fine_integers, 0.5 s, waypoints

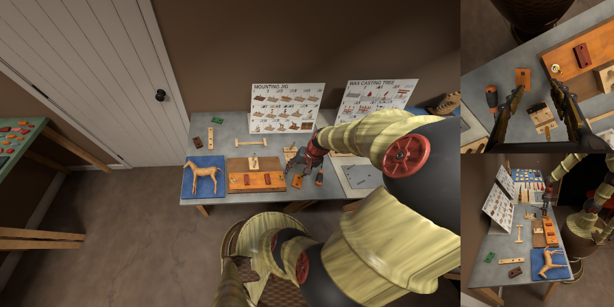R 366 -138 97, 1 2 -100, 36 93 2, 63. Base. Head 0 58. Camera 42 190 803, 52 0 -85, 0 -100 0
36590,-13769,9685,5784,30808,287,6293,0,0,0,-27,10199

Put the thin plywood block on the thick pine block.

34878,-18147,5179,7096,30503,-45,6293,0,7,0,-27,10199
